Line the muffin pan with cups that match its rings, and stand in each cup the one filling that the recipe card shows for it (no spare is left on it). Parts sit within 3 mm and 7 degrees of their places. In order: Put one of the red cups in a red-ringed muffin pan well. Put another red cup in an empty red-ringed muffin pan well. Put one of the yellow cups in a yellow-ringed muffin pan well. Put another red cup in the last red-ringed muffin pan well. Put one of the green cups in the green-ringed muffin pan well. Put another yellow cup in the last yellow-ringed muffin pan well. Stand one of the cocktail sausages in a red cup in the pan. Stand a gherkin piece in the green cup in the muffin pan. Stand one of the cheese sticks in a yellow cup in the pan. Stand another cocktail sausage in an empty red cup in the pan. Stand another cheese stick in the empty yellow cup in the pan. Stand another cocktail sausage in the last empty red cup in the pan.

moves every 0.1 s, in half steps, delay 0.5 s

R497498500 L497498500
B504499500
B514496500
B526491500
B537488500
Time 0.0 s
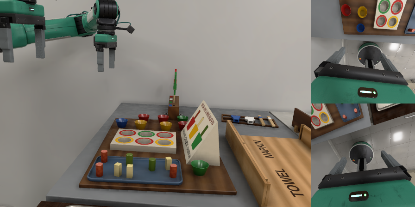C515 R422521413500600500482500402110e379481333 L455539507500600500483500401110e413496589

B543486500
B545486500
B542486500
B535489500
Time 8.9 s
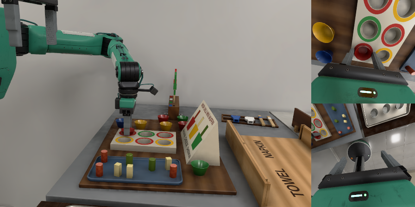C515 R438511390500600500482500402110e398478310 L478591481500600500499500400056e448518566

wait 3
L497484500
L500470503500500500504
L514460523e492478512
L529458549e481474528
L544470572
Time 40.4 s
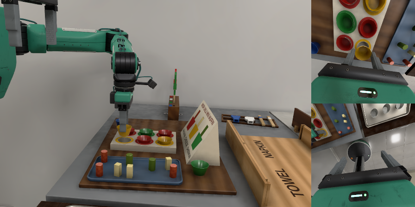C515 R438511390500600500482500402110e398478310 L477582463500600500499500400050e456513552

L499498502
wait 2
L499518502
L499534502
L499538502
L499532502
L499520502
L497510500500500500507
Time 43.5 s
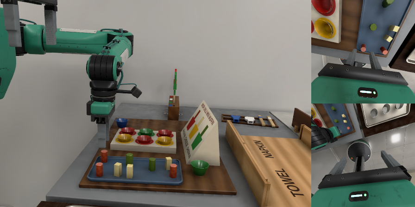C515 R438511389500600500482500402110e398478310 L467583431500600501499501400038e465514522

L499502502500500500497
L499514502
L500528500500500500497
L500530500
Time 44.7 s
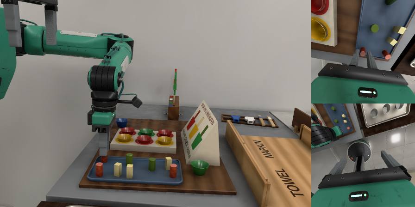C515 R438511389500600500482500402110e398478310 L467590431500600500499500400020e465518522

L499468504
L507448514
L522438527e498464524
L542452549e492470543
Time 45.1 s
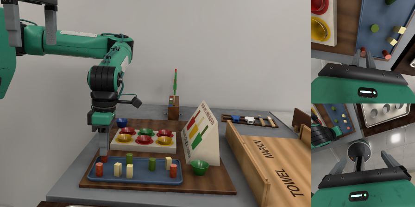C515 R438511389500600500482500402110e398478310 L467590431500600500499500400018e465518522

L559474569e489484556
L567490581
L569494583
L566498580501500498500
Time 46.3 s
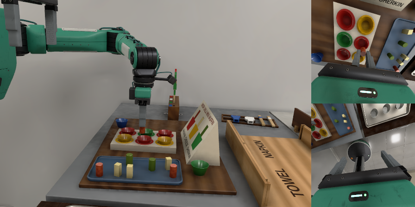C515 R438511390500600500482500402110e398479310 L494578462500600500500500400017e459512546

hold
L497502500
L497518497
L495534496
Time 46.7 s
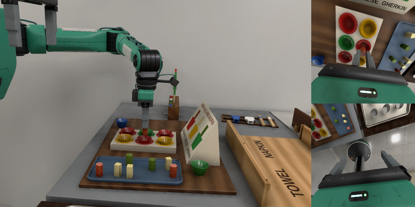C515 R438511389500600500482500402110e398479310 L495579463500600500500500400017e459512547

L496538499
L497530500
L497520500
L497510500499500502507
L499502502
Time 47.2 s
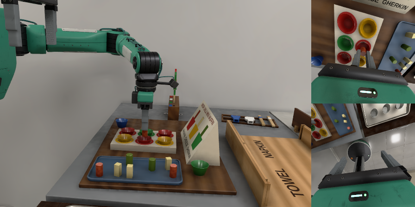C515 R438511389500600500482500402110e398479310 L495582462500600500500500400017e459513547

hold
hold
hold
hold
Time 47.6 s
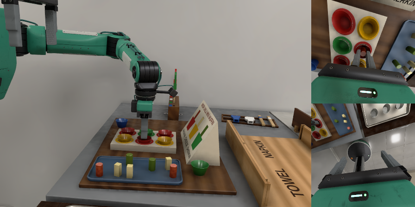C515 R438511390500600500482500402110e398479310 L494588462500600500500500400017e459516546

L497484500
L497470497501500498505
L493462481
L487462460e513478466
L483474437
L478486421
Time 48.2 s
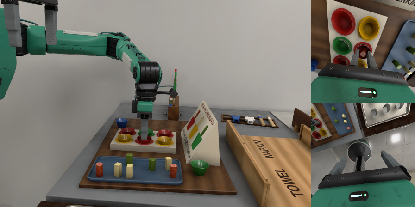C515 R438511389500600500482500402110e398479310 L495589462499600500500500400024e459517546

L474496414
L477498414
L477500419e514500425
L479500426
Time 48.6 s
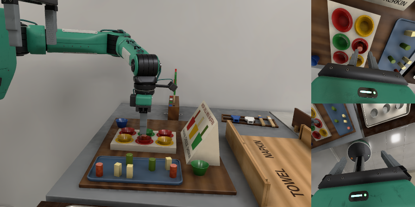C515 R438511390500600500482500402110e398478310 L493582458500600500500500400029e460513543

L483504446
L489510467497500500500
L493510486
L497506497
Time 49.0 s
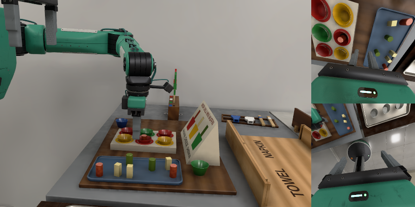C515 R438511389500600500482500402110e398478310 L489580440500600501500501400029e464513528

L499504502
hold
hold
hold
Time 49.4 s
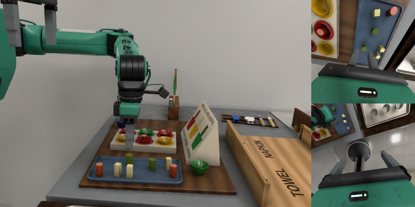C515 R438511389500600500482500402110e398479310 L486582427500600500500500400029e466514517

L499512504
L500528506501500498497
L502530504
L499522502500500500497
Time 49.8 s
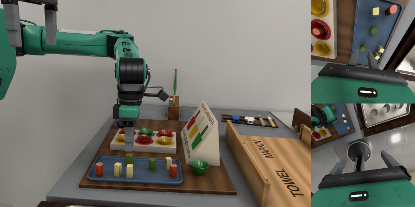C515 R438511389500600500482500402110e398479310 L486583427500600500500500400029e466515516

L497510500
L497502500500500500497
hold
L497498503498500499497
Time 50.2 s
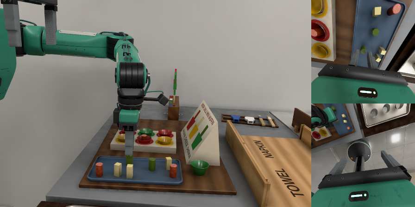C515 R438511389500600500482500402110e398479310 L486587427500600500500500400026e465517516

hold
L499498502500500500497
hold
hold
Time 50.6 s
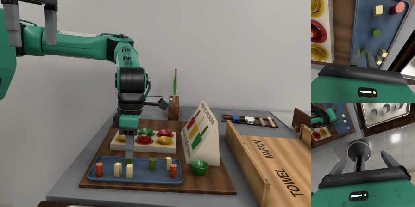C515 R438511389500600500482500402110e398479310 L486589427500600501500501400020e465518516

hold
L497486503
L499468504
L501448517e500468516
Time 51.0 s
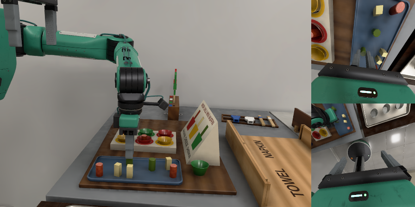C515 R438511389500600500482500402110e398479310 L486589427500600500500500400018e465519516

L504438535
L512450566
L517474591
L518490605
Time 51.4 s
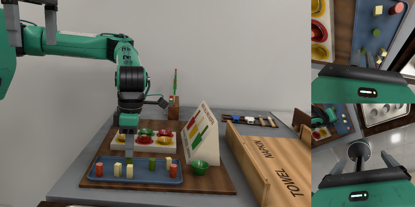C515 R438511389500600500482500402110e398479310 L486587427500600500500500400017e465518516

L518496608e478498587
L518498605e475496581
L519498604e471496580
L518500602e469498573
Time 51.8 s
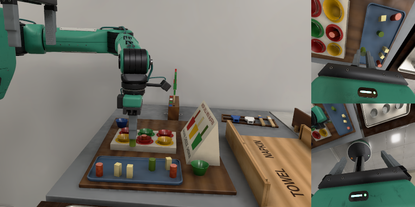C515 R438511389500600500482500402110e398478310 L488577437501600500500500400017e465512524

L518500595
L514504573
L508508546
L502512523
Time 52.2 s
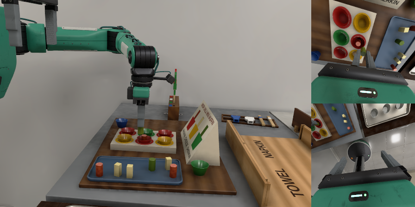C515 R438511390500600500482500402110e398478310 L492576460500600500500500400017e460511543

L499510507
L498504499
hold
hold
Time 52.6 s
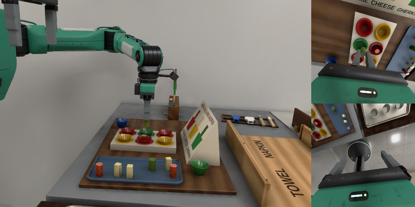C515 R438511390500600500482500402110e398479310 L496577478500600500500500400017e453511558

hold
L497516500
L496534499
L496538499
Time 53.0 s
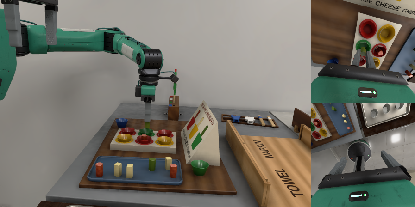C515 R438511390500600500482500402110e398479310 L496579480500600500500500400017e452512560

L497530500
L499518502
L497510500498500499508
hold
hold
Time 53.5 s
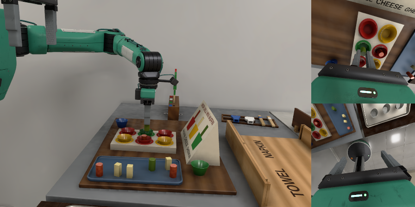C515 R438511390500600500482500402110e398479310 L496583480500600500500500400017e452514560

hold
hold
hold
hold
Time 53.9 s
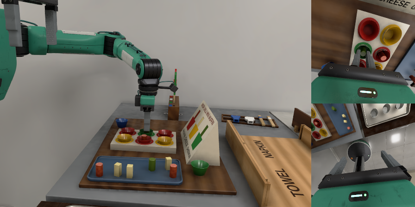C515 R438511390500600500482500402110e398479310 L496588480500600500500500400017e452516560

hold
L499484502e503486497
L501470496e505482491
L506462471500496500500
L513464445500492500500
L522476419502488501500
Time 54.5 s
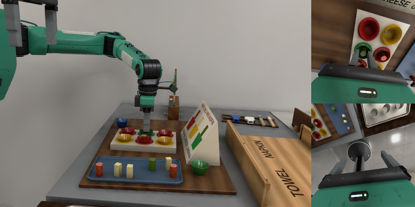C515 R438511390500600500482500402110e398479310 L496588480500600500500500400025e452516560

L530488404502486501500
L531498397500488500500e538500398
L529498396498488499500
L529496396498486499500
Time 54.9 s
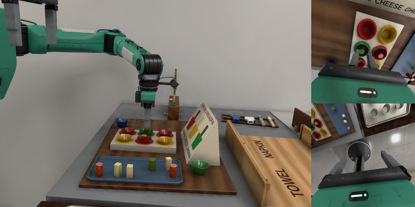C515 R438511390500600500482500402110e398478310 L497583477500600499501499400025e453513558

L529498399500486500500
L531500400501488498500
L528502406500488497500e506508389
L520506428498490499500e500506411
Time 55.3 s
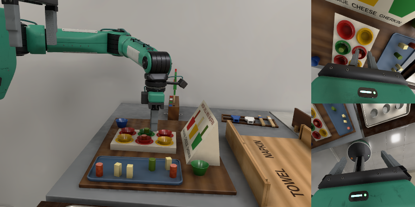C515 R439511389500600500482500402110e398479310 L503580458499600500510500401025e461513539

L512510455
L504512483
L501508498
L502502504
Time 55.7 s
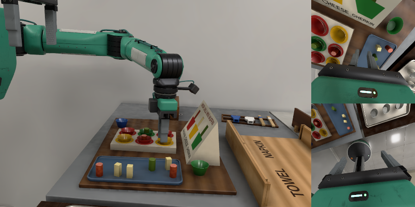C515 R438511389500600500482500402110e398478310 L510580435499600501520501402025e466515515

hold
hold
L499514502
L500530503500498500497
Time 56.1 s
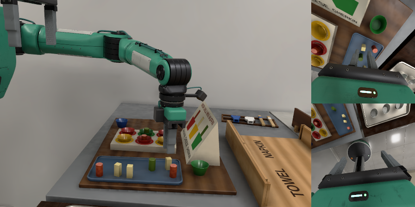C515 R438511389500600500482500402110e398478310 L514582423500600500524500403025e465516502

L499532504
L499524504500500500497
hold
L499502502498500499497
